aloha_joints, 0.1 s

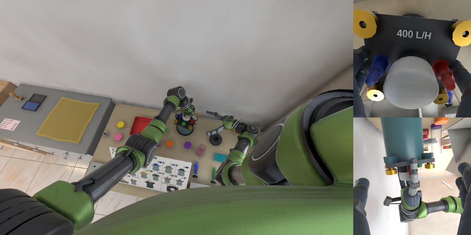R joints 54 -2 72 -97 80 -28, 418 -307 159, 33 92 -22, -94 34 0, 126, tips 0 -75 146, 12 74 147, -12 74 147. L joints -38 32 53 40 -87 85, 483 -182 146, 0 0 -100, -64 -77 0, 114, tips 0 65 146, 12 -66 147, -12 -66 147. Torso joints 759. Base. Head -14 63. Camera 95 -19 984, 44 -11 -89, -25 -97 0
[-0.659, 0.553, 0.919, 0.701, -1.520, 1.476, 0.90, 0.000, 0.065, 0.146, 0.012, -0.066, 0.147, -0.012, -0.066, 0.147, 0.936, -0.041, 1.257, -1.691, 1.400, -0.485, 1.00, 0.000, -0.075, 0.146, 0.012, 0.074, 0.147, -0.012, 0.074, 0.147, 0.759, 0.000, 0.000, 0.000, -0.250, 1.097]

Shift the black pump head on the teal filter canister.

[-0.658, 0.541, 0.973, 0.703, -1.554, 1.502, 0.79, 0.000, 0.021, 0.146, 0.012, -0.029, 0.149, -0.012, -0.029, 0.149, 0.936, -0.043, 1.260, -1.691, 1.401, -0.485, 1.00, 0.000, -0.075, 0.146, 0.012, 0.074, 0.147, -0.012, 0.074, 0.147, 0.759, 0.000, 0.000, 0.000, -0.249, 1.097]
